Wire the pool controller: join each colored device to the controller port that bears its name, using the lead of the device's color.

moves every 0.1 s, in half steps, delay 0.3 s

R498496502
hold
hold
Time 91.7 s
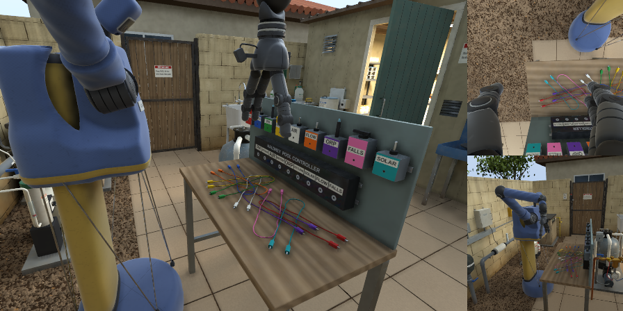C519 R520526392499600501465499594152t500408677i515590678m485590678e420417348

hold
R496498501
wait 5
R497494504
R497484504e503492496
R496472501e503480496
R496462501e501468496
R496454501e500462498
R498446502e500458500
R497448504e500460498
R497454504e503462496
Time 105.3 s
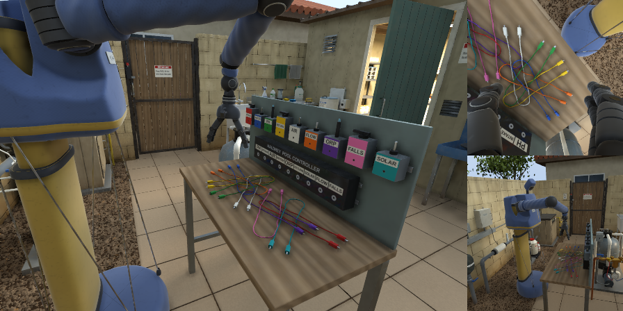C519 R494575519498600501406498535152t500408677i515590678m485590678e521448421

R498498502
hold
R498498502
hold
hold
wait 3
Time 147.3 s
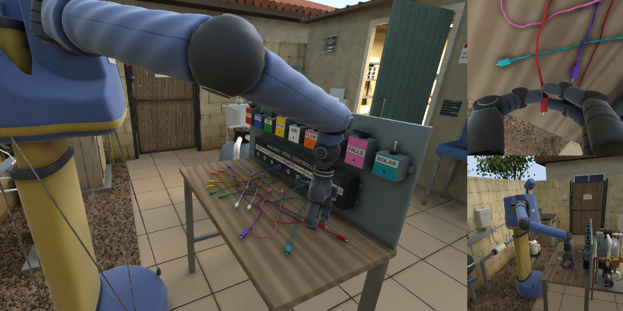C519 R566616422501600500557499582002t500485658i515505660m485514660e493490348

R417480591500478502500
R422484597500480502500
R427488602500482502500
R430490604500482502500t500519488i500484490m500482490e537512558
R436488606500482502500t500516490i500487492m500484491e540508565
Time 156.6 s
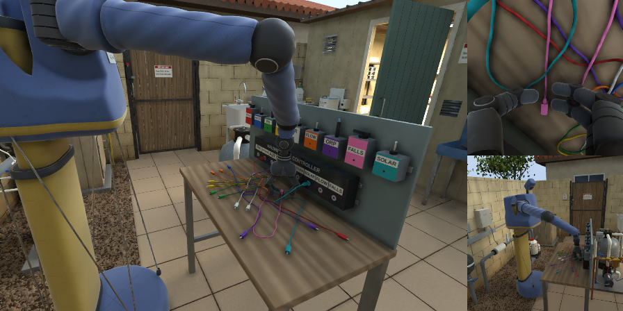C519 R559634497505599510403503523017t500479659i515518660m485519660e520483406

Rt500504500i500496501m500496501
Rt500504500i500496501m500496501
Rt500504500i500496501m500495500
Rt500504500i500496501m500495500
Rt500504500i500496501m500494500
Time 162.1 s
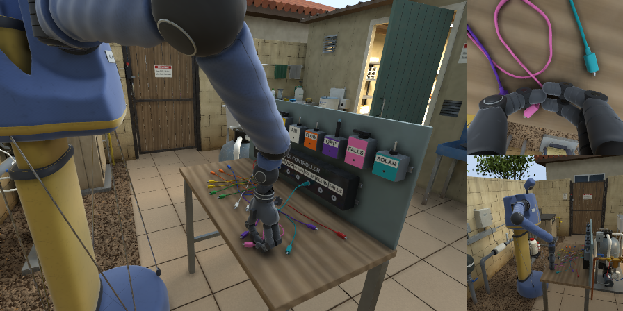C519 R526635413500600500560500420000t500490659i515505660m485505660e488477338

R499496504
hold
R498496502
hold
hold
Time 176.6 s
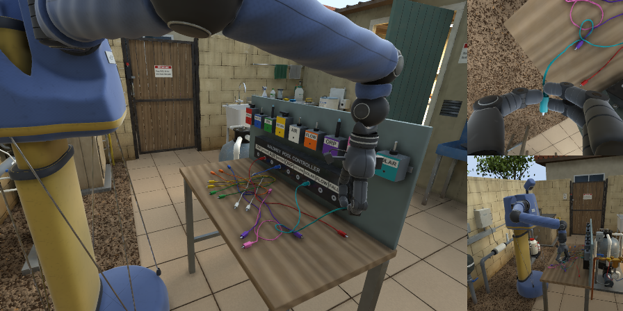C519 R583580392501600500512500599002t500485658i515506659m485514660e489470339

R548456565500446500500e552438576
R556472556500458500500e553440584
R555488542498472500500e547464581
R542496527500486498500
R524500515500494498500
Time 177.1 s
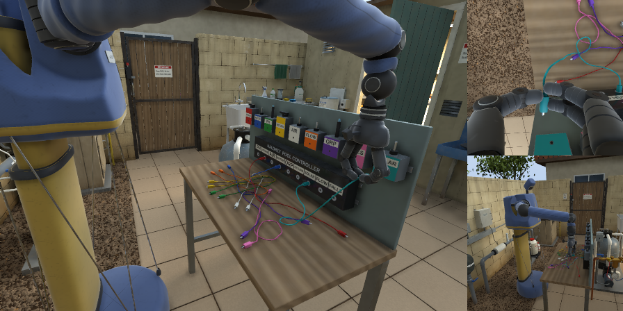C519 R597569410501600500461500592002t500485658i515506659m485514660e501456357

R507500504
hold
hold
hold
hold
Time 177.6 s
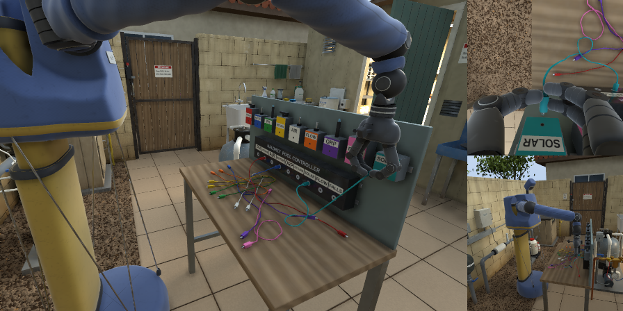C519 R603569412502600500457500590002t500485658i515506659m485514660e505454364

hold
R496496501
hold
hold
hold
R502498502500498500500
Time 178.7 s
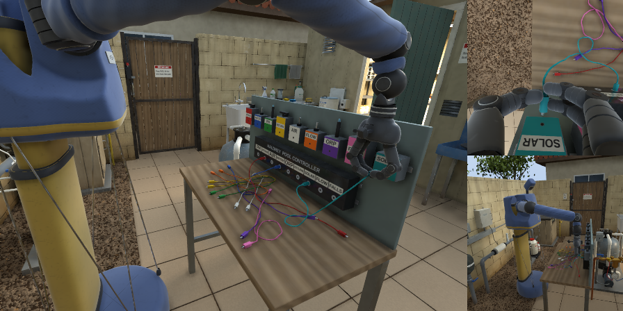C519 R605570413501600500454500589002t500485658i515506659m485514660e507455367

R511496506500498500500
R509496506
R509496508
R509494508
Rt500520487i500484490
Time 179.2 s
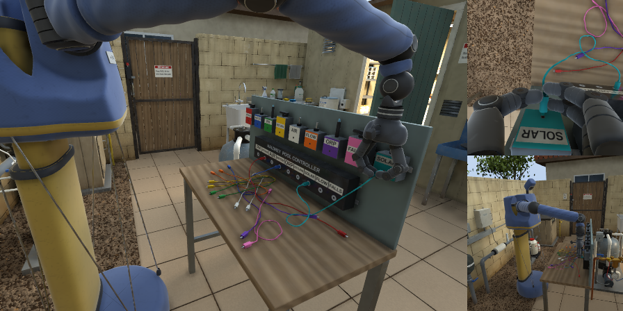C519 R609571415500600500451499587002t500485658i515505660m485514660e510456374

hold
hold
hold
hold
hold
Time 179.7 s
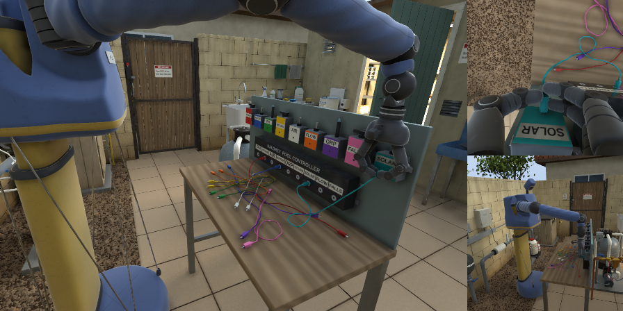C519 R610571416500600500451500587002t500485658i515505660m485514661e511456376

R507490507501500496500
R512488511504500493500
R516486511
R520486514503500496500t500521486m500480488
R519488516501500496500
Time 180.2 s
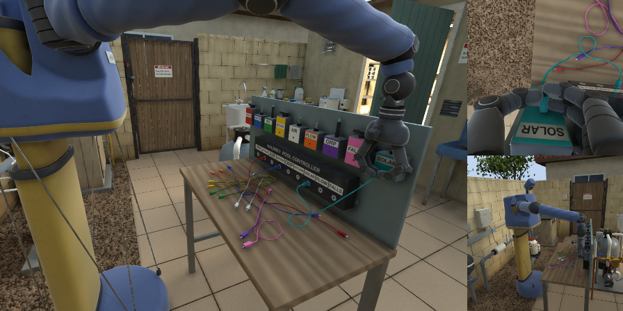C519 R611571415502600501452500587002t500485659i515504659m485515662e510456374

hold
hold
hold
hold
hold
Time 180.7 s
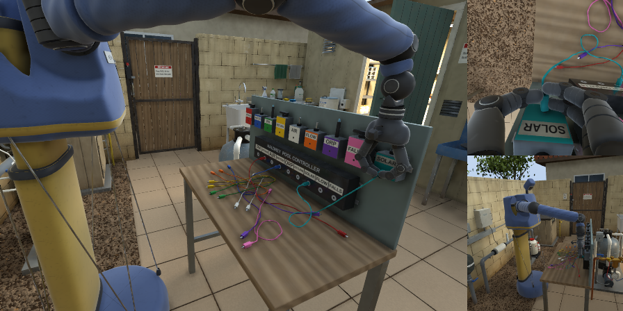C519 R611571416503600501451500587002t500485659i515504659m485515662e510457374

hold
hold
hold
R512488513
R506490509
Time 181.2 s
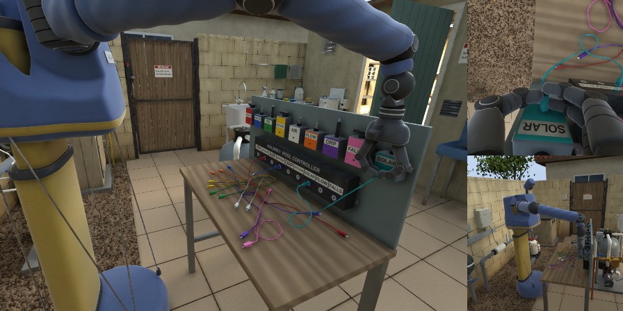C519 R611570416503600501452500587002t500485659i515504659m485515662e511457374

R495490503
R484492497500502500500
R473492491500504502500
R464492487e490496480
R460492486500504502500
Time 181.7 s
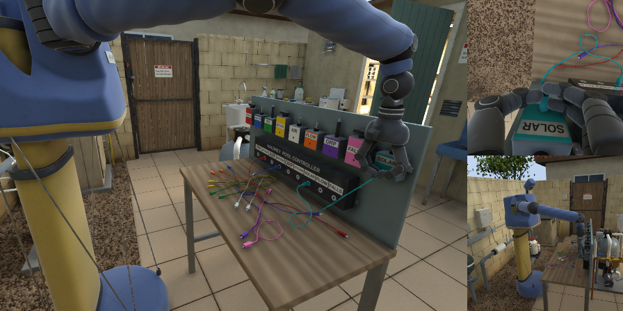C519 R611570416504600502452500588001t500485659i515504659m485514661e510456372

R465490489500504502500
R476492495500504502500
R488496500
hold
hold
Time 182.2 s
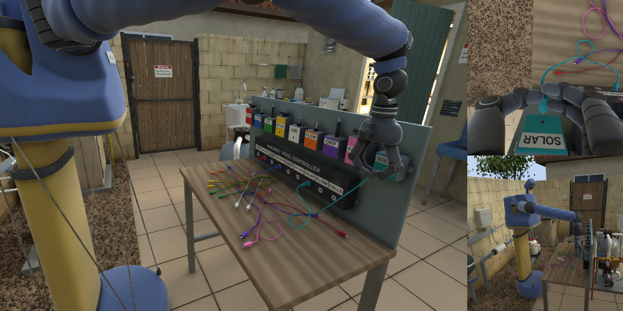C519 R603569412502600501455500589000t500486659i515503659m485513661e506455364

hold
hold
hold
hold
hold
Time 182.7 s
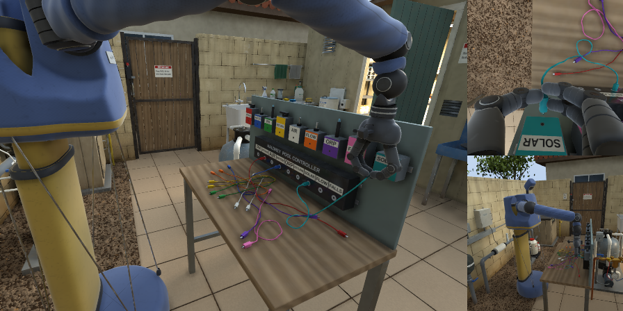C519 R603569412502600501455500589000t500486659i515503659m485513661e505455364

hold
hold
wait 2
R501496504500500502500
R507496507
R512498511498498502500
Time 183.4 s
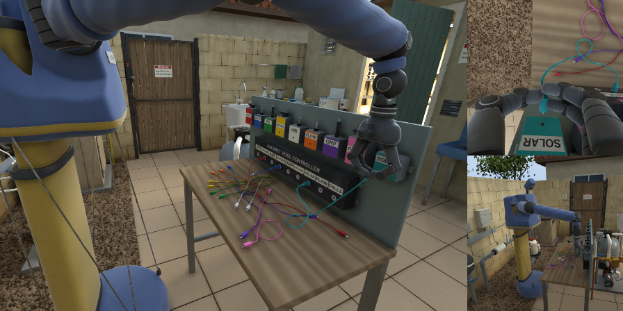C519 R603569412502600501455500589000t500486659i515503659m485513661e505455364

R516498511498496502500
R516498511
R513496509500498500500
R509496506
R507496505
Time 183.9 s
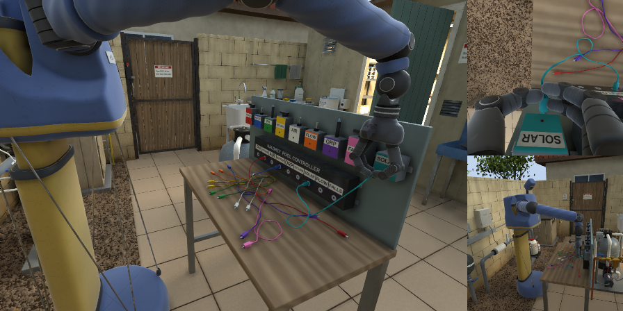C519 R607570415500600500454500589000t500486659i515503659m485513661e509455371

R509496508
R509494508
hold
R503496505
hold
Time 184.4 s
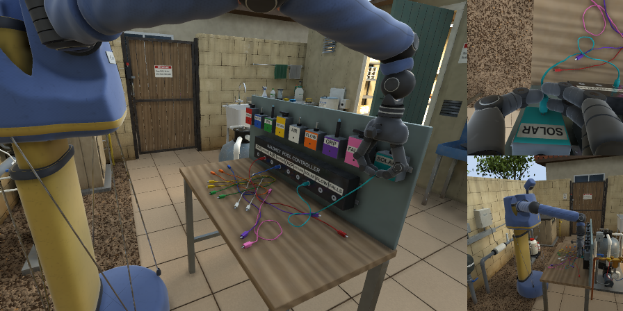C519 R610570416500600500453500588000t500486659i515503659m485513661e511456375

hold
hold
R507494507501500496500
R512492511501500494500
R516492511503500495500
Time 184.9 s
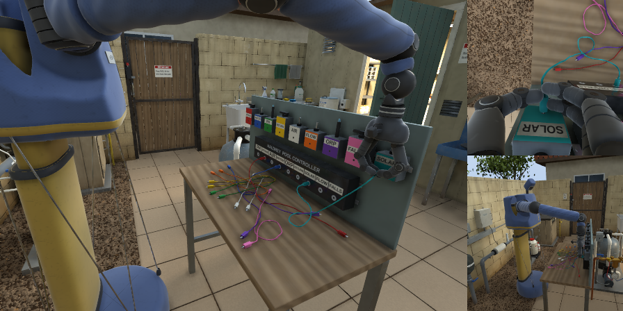C519 R610570416500600500453500588000t500485659i515503659m485513661e511456375

R520492514
hold
R514492513
hold
hold
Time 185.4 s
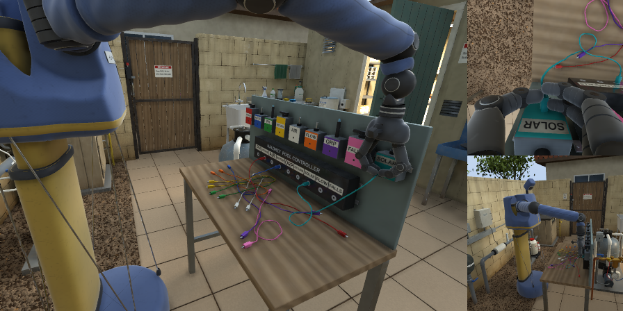C519 R611569416503600502454500589000t500486659i515503659m485514661e511456374

R509494508t500518487i500489493m500483490
R503494507t500507495i500502498m500494495
R499494504500500500500t500493498i500515500m500507498
R495494503t500487500i500515500m500511499
R493494503t500486502i500521502m500512500
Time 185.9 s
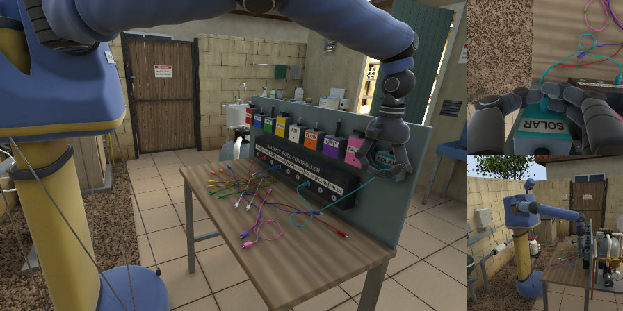C519 R611570416503600502454500589001t500485659i515504659m485514661e510456374

R490492500t500491501i500513502m500508501
R486476497t500498500i500507501m500503500
R475462501500498500500t500501499i500501500
R452448525500490502500m500499500e489470485
R432444556500482502500e488450489
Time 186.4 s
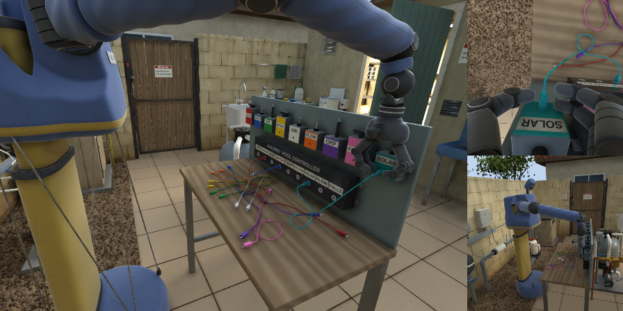C519 R611568417503600502454500589032t500472659i515526660m485526660e509455372

R422464586500478502500e494456501
R420488604500476502500e504482513
R424496613500476502500e511494525
R428488614500476502500e514492531
R428476614500478502500e515488536
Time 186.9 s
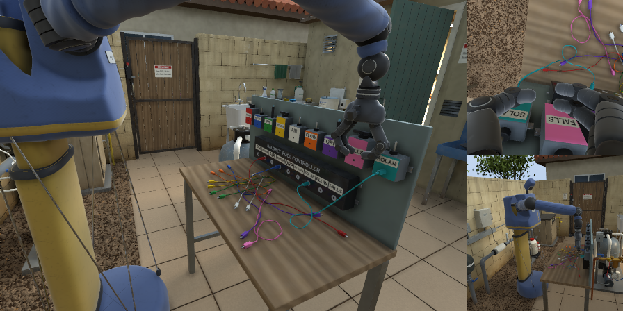C519 R594559432502600501440500580030t500473659i515526660m485525660e506445368

R428468614500478502500e515470546
R428466614500478502500e515452558
R428468616502478502500e518462563
R428488614501478504500e520484561
R431514611500478502500
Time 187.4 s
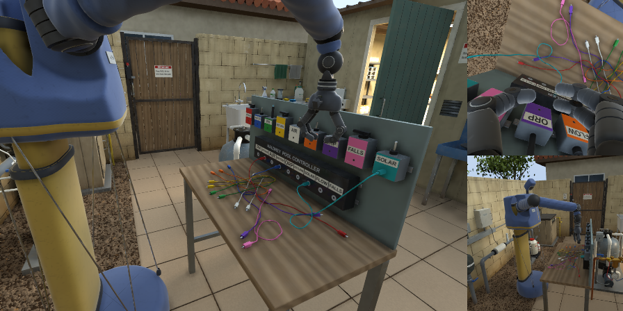C519 R575553462502600501425501566030t500473659i515526660m485525660e509437378

R435544603500480502500
R438566594500482502500
R446586579502484500500e528546565
R452600566502484500500
R461612551502488500500
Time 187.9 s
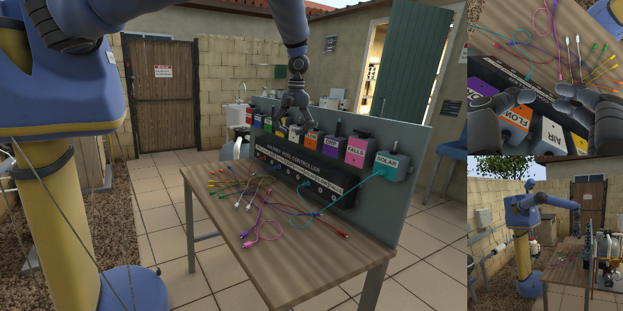C519 R557561490500600500414500551030t500473659i515526660m485525660e515438395

R472622539500490500500
R480626529500492500500e518580544
R484628521500494498500e513578537
R487626514502496498500e510580533
R490622508e507586526
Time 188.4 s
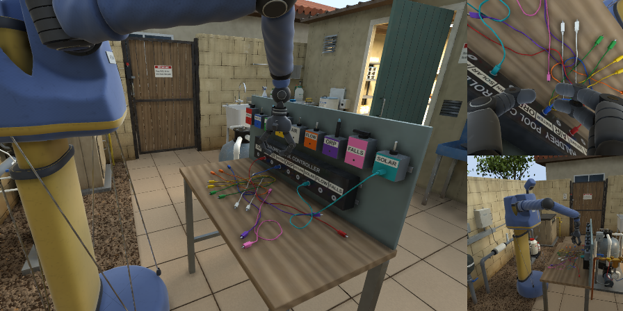C519 R548592503499600499409499540030t500473659i515526660m485525660e521455411

R495604505502498498500e501586515
R496586501500498498500
R502550500
R496534497
R496514499
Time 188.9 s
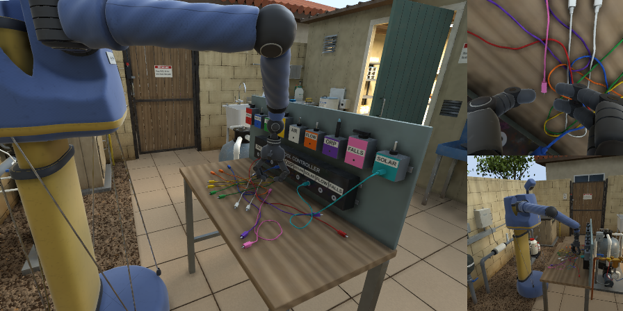C519 R546622506499600500407499538030t500473659i515526660m485525660e522475418

hold
hold
hold
R500504500
R500514498
R500524498500498498500
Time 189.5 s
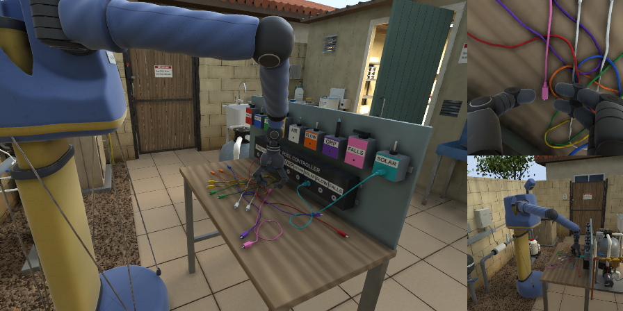C519 R546627506500600500407500538030t500473659i515526660m485525660e522478418

R503528496
R505526495500498500500
R509520496
R511510496
R509502496
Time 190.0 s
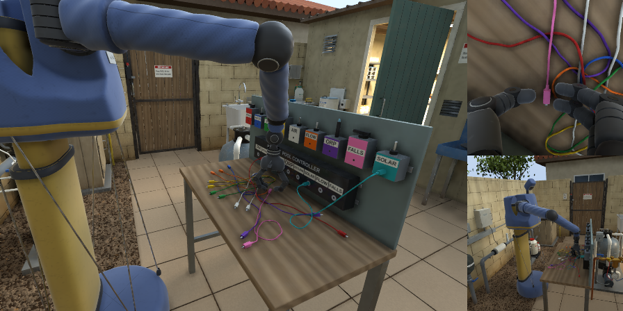C519 R547633505500600500407500537030t500473659i515526660m485525660e522483419

R504496499
hold
hold
hold
R498500502t500505500i500495500m500495500
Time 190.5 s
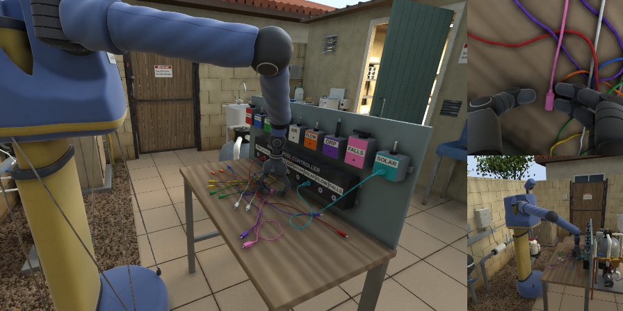C519 R549635504500600500407500536030t500473659i515526660m485525660e522484419

R498502502
R498504500i500495500m500495500
Rt500503500i500495500m500495500
R500504500i500499500m500495500
Rt500503500i500501500m500495500
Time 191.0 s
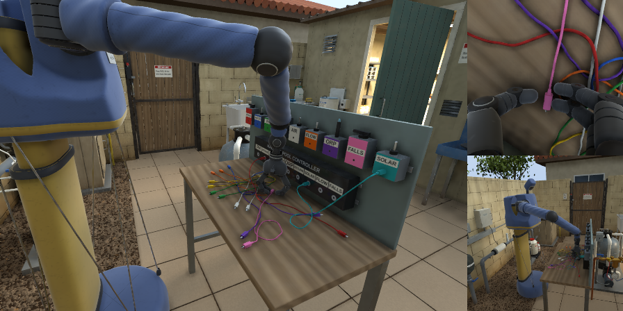C519 R549635504500600500407500536021t500478659i515523660m485521660e522484420

R500502500t500503500m500495500
Rt500504500m500495500
Rt500504500i500501501m500495500
Rt500504500m500495500
Rt500503498i500498500m500497498
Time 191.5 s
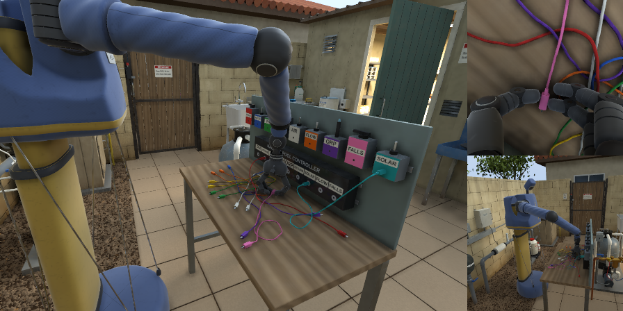C519 R549636504499600500407499536014t500481659i515523659m485514660e522484420

Rt500510493i500491497m500490494
Rt500517488i500485494m500484490
R498500500t500518488i500484494m500483490
hold
Rt500518489m500482491
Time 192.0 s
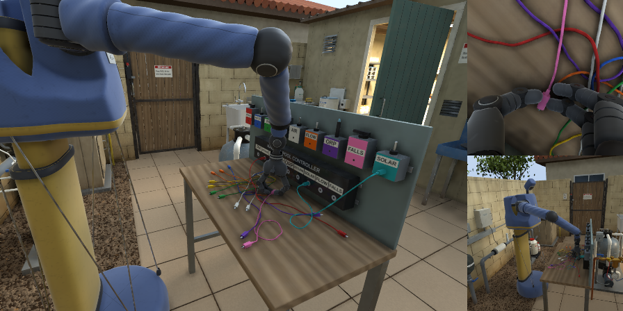C519 R549636504500600500407500536007t500485657i515518657m485512659e522485420

Rt500518488i500490496
hold
R498496500t500519487i500489495m500481490
R498486500
R496472499500502500500
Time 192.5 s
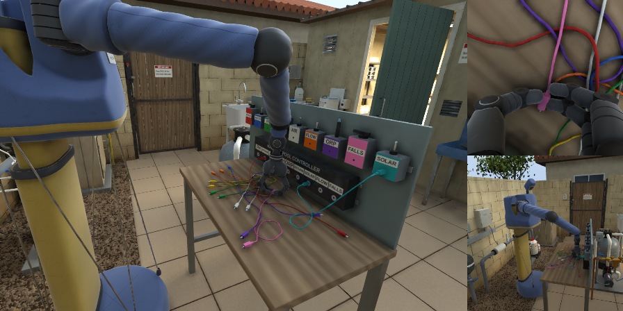C519 R549636504500600500407500537005t500486658i515515657m485512660e522485420

R489446492500506500500e500468478
R482424480500510500500e500456461
R469414459500514500500e494452436
R456418442500518500500e488454418
R454430424500524500500
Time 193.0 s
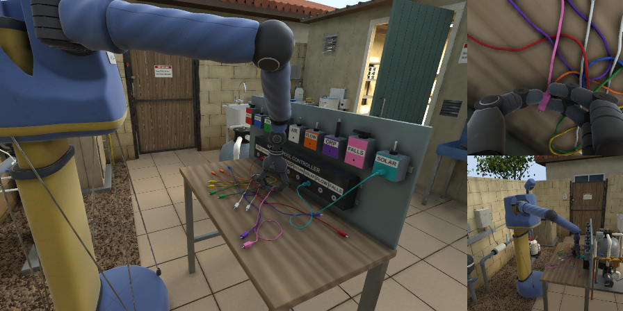C519 R548626501500600500409500540005t500486658i515515657m485513660e522478414

R463442411500526500500
R481456400500526502500
R505462395500526502500e467478400
R525472393500526502500e465480407
R539478398500524502500e465492418
